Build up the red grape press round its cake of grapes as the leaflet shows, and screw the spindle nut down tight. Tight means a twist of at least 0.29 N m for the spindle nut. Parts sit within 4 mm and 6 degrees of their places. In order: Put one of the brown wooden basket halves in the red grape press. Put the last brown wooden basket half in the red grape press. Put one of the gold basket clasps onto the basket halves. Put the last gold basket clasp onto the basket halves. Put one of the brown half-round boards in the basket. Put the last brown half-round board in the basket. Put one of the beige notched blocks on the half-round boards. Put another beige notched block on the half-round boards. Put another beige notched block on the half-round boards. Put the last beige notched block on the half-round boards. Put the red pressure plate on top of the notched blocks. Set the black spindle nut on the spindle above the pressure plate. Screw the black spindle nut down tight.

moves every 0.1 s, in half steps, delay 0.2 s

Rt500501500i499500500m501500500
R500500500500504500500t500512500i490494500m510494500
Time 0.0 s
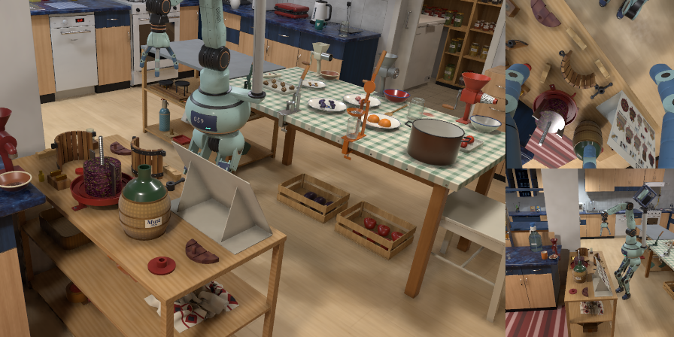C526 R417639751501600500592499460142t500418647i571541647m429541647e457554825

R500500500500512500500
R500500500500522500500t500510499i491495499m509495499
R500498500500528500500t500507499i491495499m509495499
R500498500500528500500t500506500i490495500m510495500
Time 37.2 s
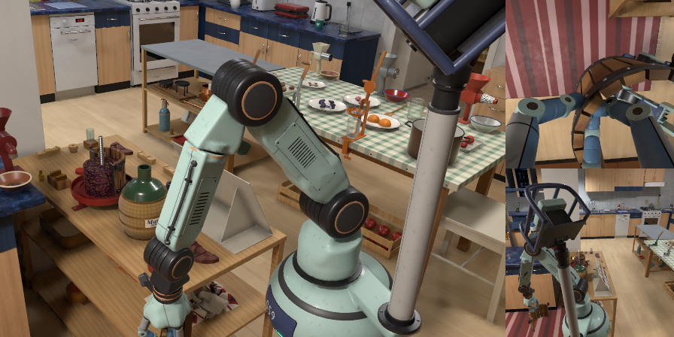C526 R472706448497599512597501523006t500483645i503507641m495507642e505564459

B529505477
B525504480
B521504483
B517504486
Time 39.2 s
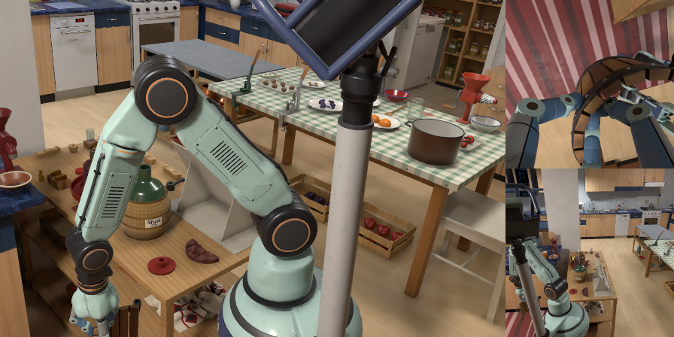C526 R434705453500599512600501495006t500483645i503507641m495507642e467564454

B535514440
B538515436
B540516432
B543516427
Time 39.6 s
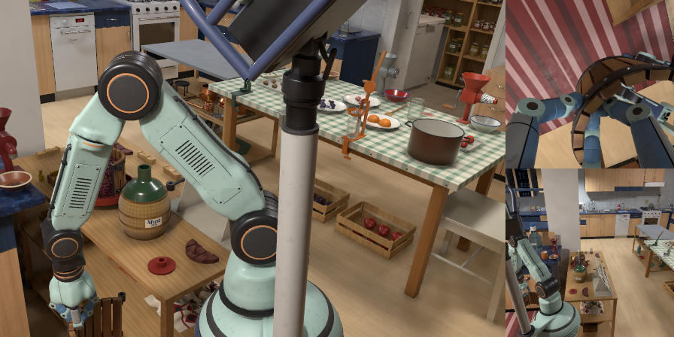C526 R419705462502599512598501478005t500484645i503507641m495507642e450564458

B544517424
B546518422
B547518421
B548518419
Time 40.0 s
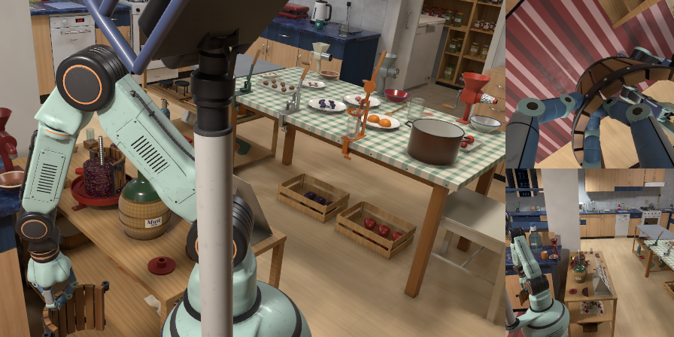C526 R402705477505599511590501456006t500484645i503507641m495507642e432564466

B549518416
B549518416
B549518418
B549518418
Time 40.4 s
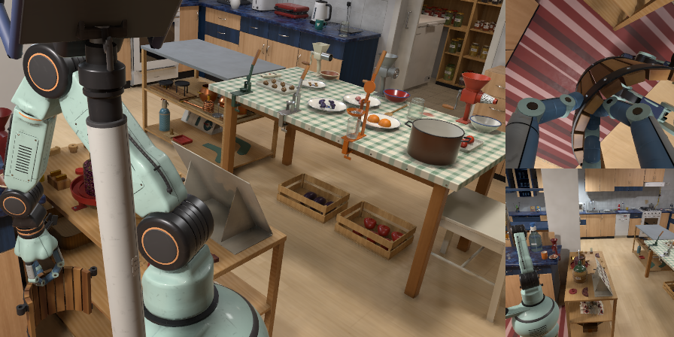C526 R390705496507599510578501438005t500484645i503507641m496507642e418564476

B548518418
B547518420
B546518421
B544517424
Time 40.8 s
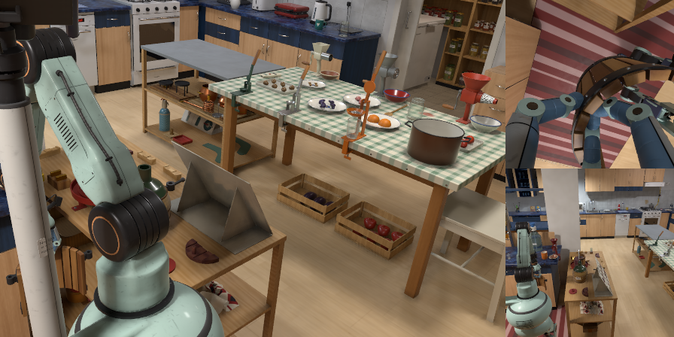C526 R380705519510599508560501420005t500484645i503507641m495507642e403564494

B542516428
B540516432
B538515435
B536514439
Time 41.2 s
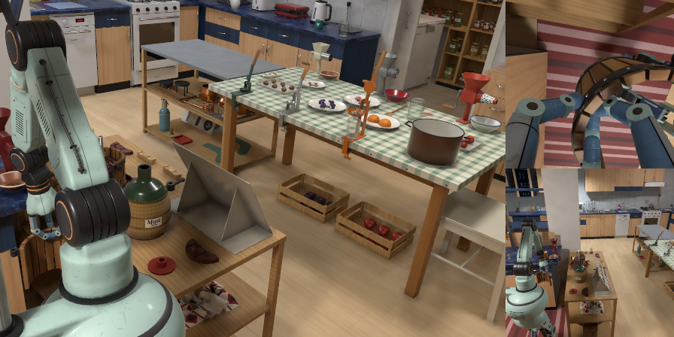C526 R378706543511599505540501408006t500483645i503507641m495507642e394564512

B533513444
B530513449
B526511454
B523510460
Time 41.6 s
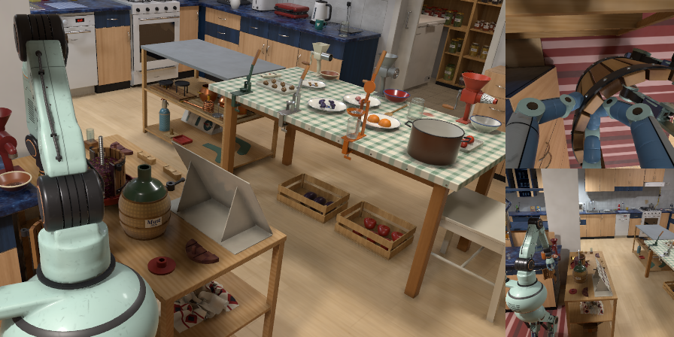C526 R379706562512599503521501402005t500484645i503507641m495507642e390564529

B519508466
B516507473
B512506479
B509504485
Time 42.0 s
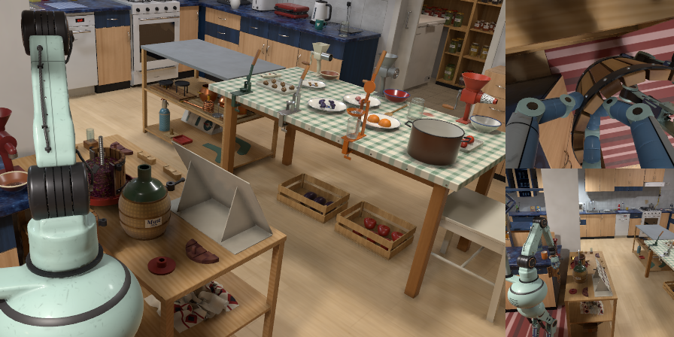C526 R383706574512599502509501400006t500483645i503507641m495507642e389564540

B505502491
hold
hold
hold
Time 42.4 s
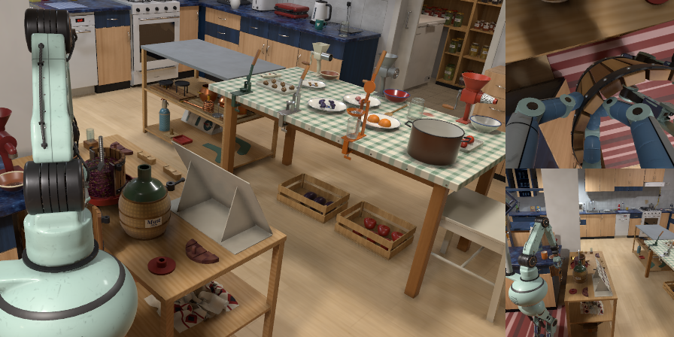C526 R384706579513599501504501400005t500484645i503507641m495507642e388564545

hold
hold
R500484500500510500500
R500468498502522502500
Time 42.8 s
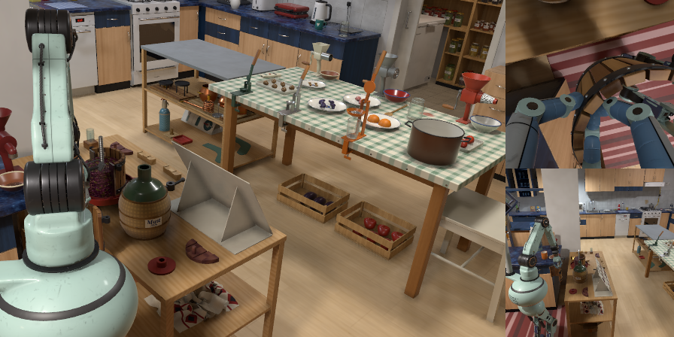C526 R385705579512599501504501400006t500483645i503507641m495507642e389564544

R500452498504532503500
R502442500504540503500
R502436500504544503500
R500436500504546503500
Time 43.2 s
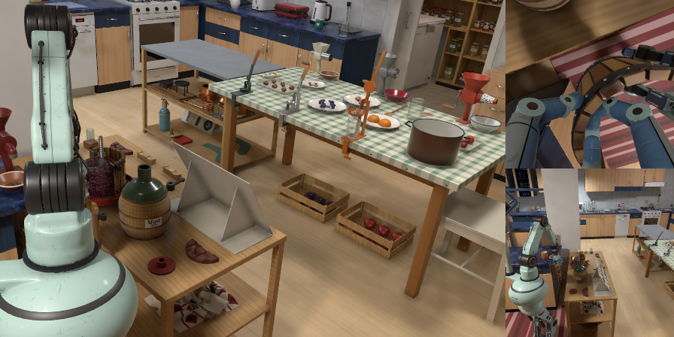C526 R384699579511599501489502401005t500484645i503507641m495507642e390560540

R500436500504544503500
R500436500504544503500
R500436500504546503500
R500436500504546503500
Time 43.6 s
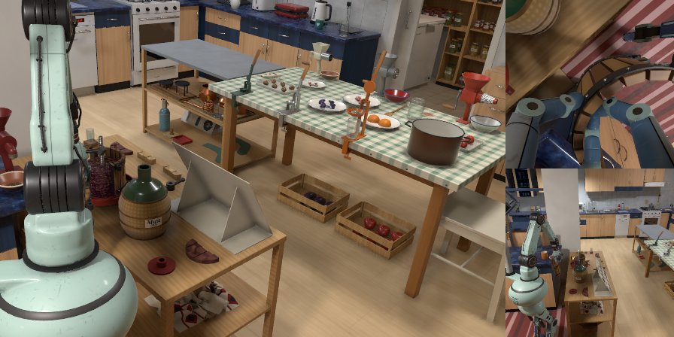C526 R385686579510600501456505410006t500483645i503507641m495507642e394553530

R500436500504544503500
R500436500504544503500
R502436500504544503500
R500436500504544503500
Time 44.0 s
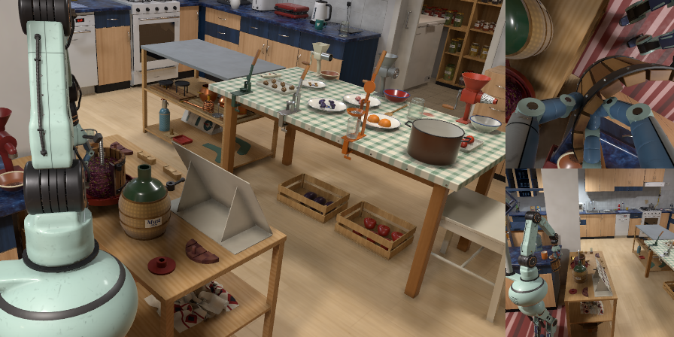C526 R384672579508600501428507431005t500484645i503507641m495507642e397547519

R500436500503544505500
R500436500503544505500
R500438500504546503500
R500440502504546503500
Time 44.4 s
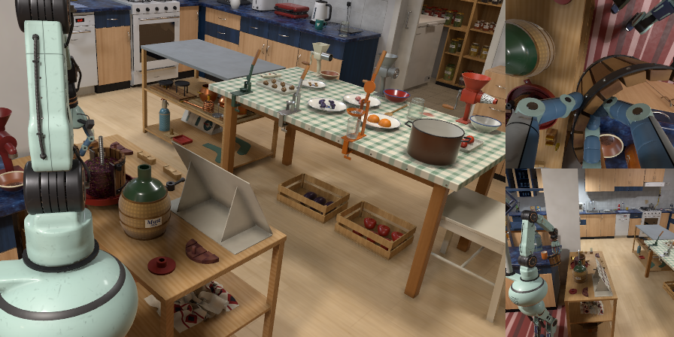C526 R384658579506600502409506459006t500484645i503507641m495507642e400544510

R498444508504544503500
R497452516504544503500
R493462525504544503500
R489472533503544505500
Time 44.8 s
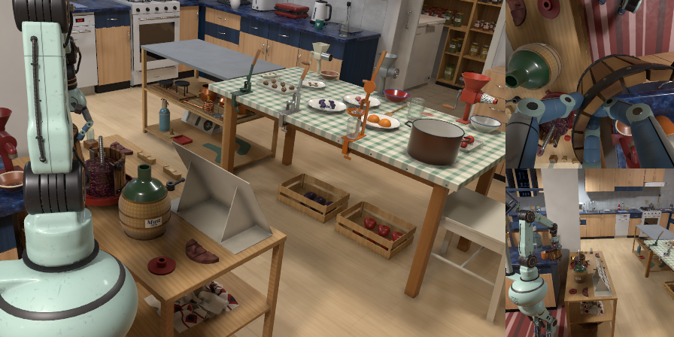C526 R384643580505600503400505498005t500484645i503507641m496507642e403542503

R486482540503544505500
R485490546503546505500
R484498552503546505500
R483502554503544505500
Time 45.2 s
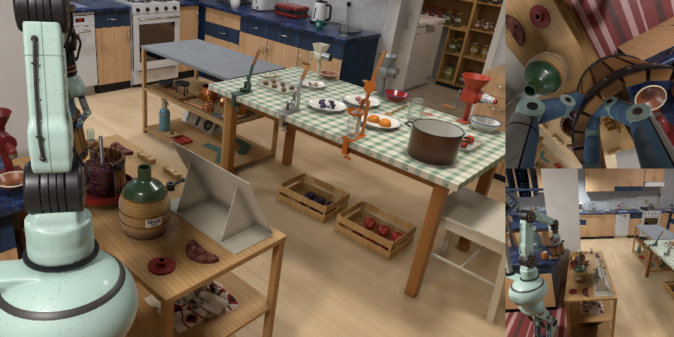C526 R382638586504600504404503527006t500484645i503507641m495507642e402543506

R483506554503544505500
R483510554503544505500
R485516554503544505500
R486518552503544507500
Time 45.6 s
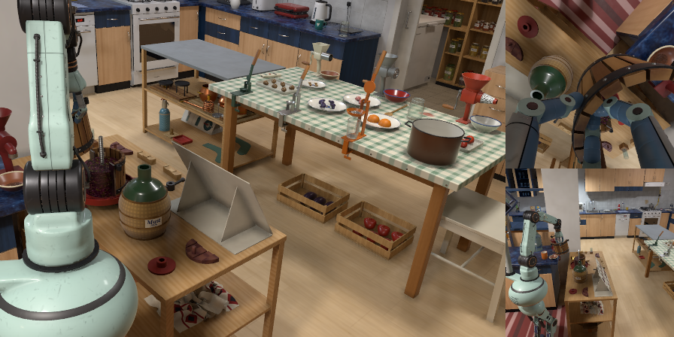C526 R378639598502600504419500559006t500483645i503507641m495507642e399546517

R486522550503544507500
R486524548503546505500
R486524548501544504500
R486524550501544506500
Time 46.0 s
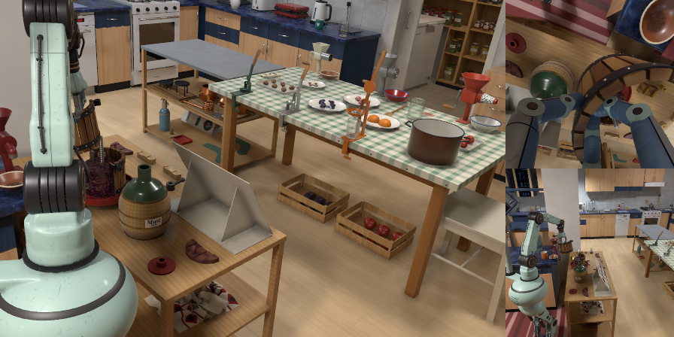C526 R375643610500600504444497583005t500484645i503507641m496507642e396552528

R486524550503544507500
R486524550503544505500
R486524550501546504500
R486524550501546506500
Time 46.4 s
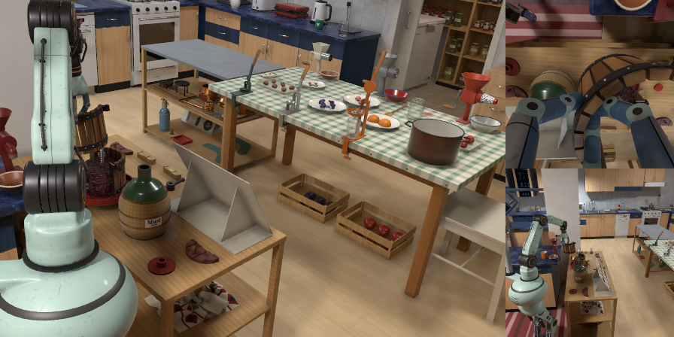C526 R371649621498600504475496597005t500484645i503507641m496507642e394558539

R486524550503544507500
R486524550503544505500
R486524548501544504500
R486526550501544504500
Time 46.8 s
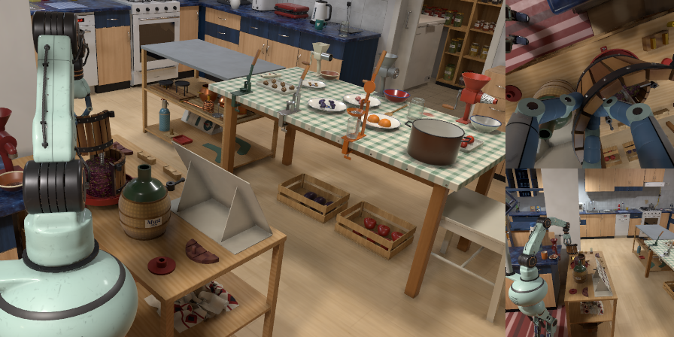C526 R368655632496600505510496599006t500484645i503507641m495507642e391567549

R488526551503544505500
R488524549503546505500
R486522548501544504500
R487524546501542504500
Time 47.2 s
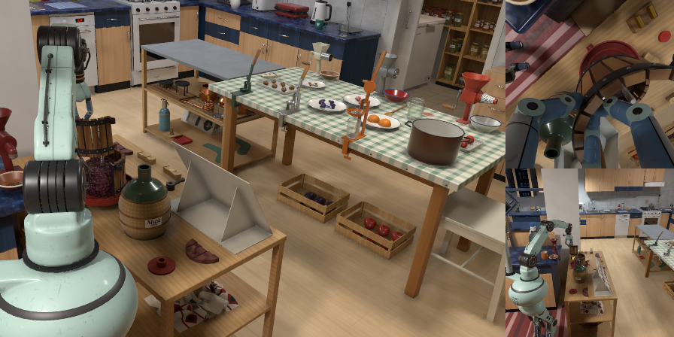C526 R365661643495600506543497590006t500483645i503507641m495507642e389577558

R491524533503530505500
R494522519504518503500
R498510508
R500502502
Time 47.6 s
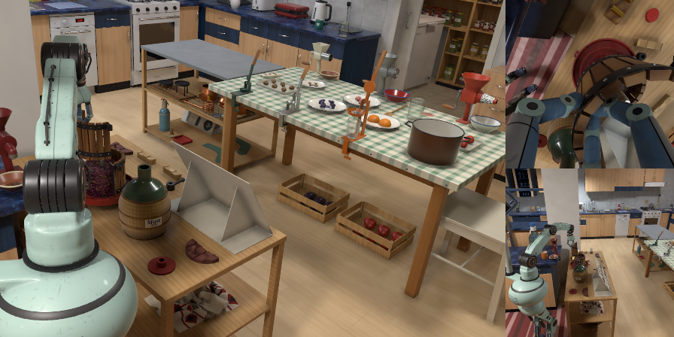C526 R362667653494600508568498573005t500484645i503507641m496507642e387588565

hold
hold
R496508499502500500500
R492524500502502500500
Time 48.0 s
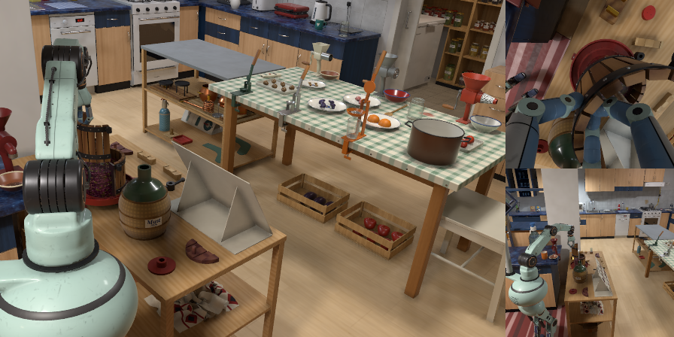C526 R362669654494599509571498571006t500483645i503507641m495507642e387590566

R494536501502502500500
R496544501
R500546500502500500500
R500550500
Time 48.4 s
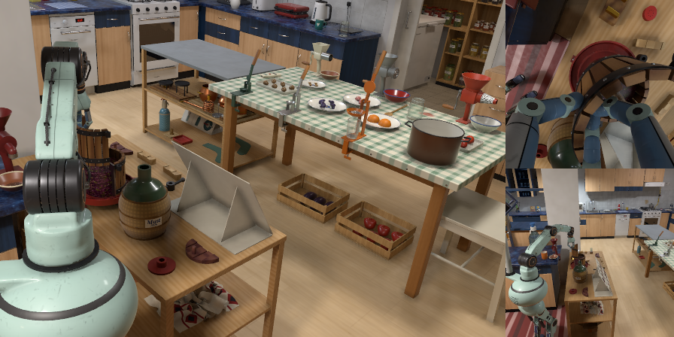C526 R360675654493599510571498570005t500484645i503507641m496507642e386592567

R500548500
R500548500
R502548500
R502548500
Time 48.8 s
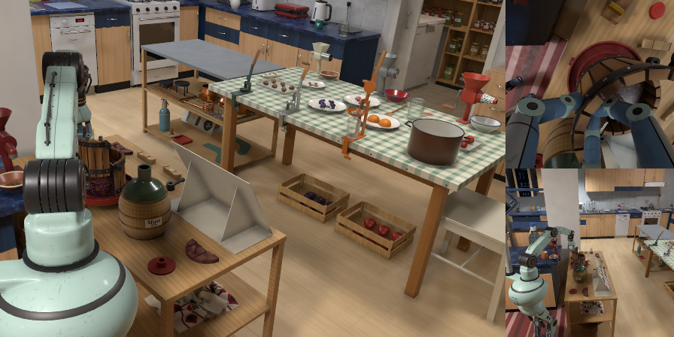C526 R360685654493599510571498570006t500484645i503507641m495507642e386595568

R502546500
R500544498
R500538498
R500528500
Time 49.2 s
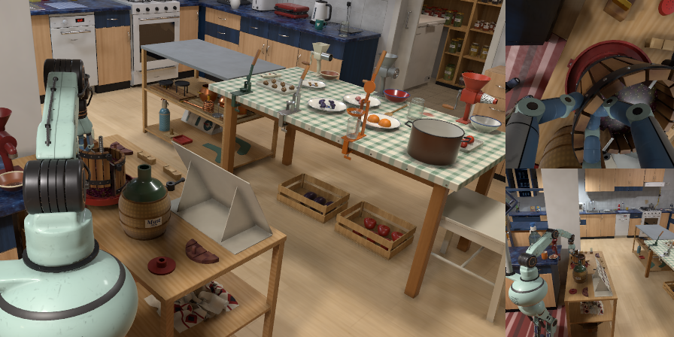C526 R361698655493599510571498570005t500484645i503507641m496507642e385602571

R500514500
hold
hold
hold
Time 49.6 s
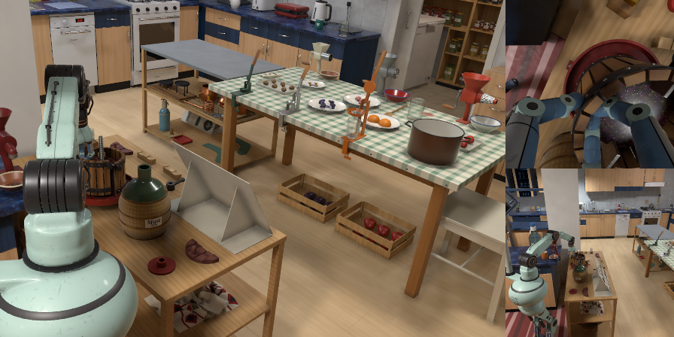C526 R361703654493599510571498570005t500484645i503507641m496507642e385604572

hold
R502500500
R505502503500498500500
R509504504500496502500
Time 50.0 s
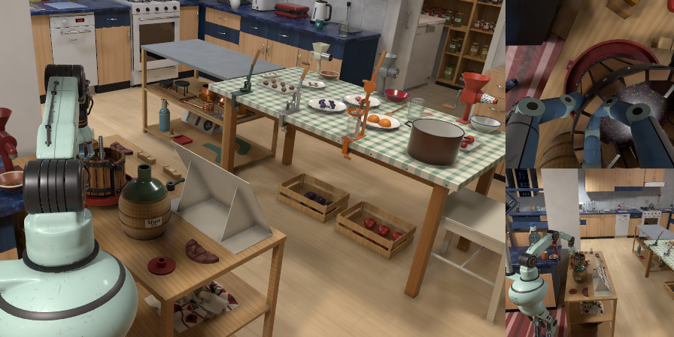C526 R361703654493599510571498570006t500483645i503507641m495507642e385604572

R510506502
R506506501
R502508500500498500500
R502508500
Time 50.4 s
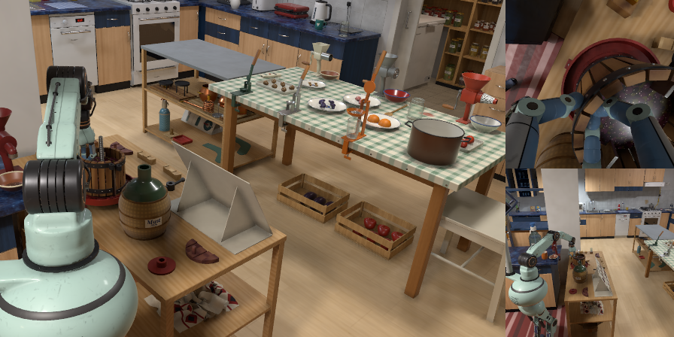C526 R362705655492599510570499571005t500484645i503507641m496507642e386605573

R502508500
R502508500
R500510500
R500510500
